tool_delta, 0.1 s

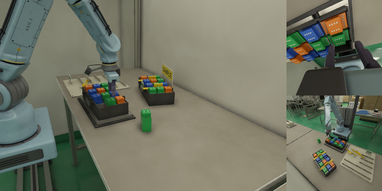R -143 313 849, 0 100 0, 37 0 -93, 48. Base. Camera 441, 0 38 93, 100 -1 0

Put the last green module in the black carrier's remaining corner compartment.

R534541500499500508500 B500500500
